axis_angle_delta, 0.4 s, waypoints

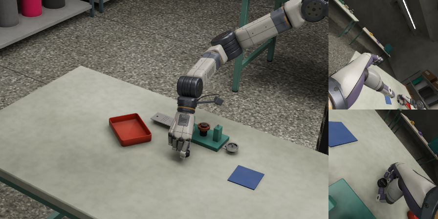R 521 -578 6, 0 0 -100, 100 -1 0, 22, tips 17 21 107, 17 72 108, 6 44 74, -10 40 66, -22 39 59. L 634 83 284, -8 -100 0, -99 8 -7, 96, tips 15 12 123, 21 -106 124, 4 -106 125, -13 -107 122, -28 -104 102. Base. Camera 1983 -362 1082, -84 -17 -52, -22 97 4

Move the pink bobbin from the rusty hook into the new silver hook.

right position: -3.5 1.3 4.8; gripper: 1.7; thumb: 0.0 0.3 0.0; index: 0.0 -0.4 -0.1; middle: 0.0 0.0 0.0; ring: 0.0 0.0 0.0; little: 0.0 0.0 0.0
left position: 0.0 0.0 0.0
